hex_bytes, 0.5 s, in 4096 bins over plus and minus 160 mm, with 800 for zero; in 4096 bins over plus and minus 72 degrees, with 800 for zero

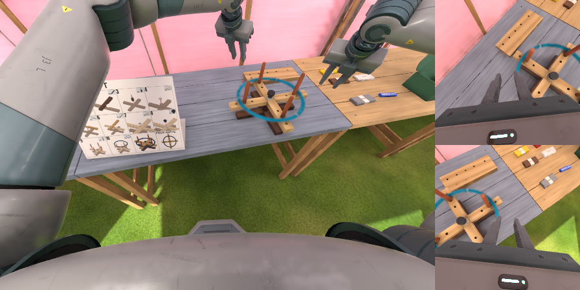R 418 338 508, 25 87 44, 86 1 -50, 36. L 95 338 699, 26 87 43, 86 0 -51, 36. Base. Camera 578, 0 83 56, 100 0 0

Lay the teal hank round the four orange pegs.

done
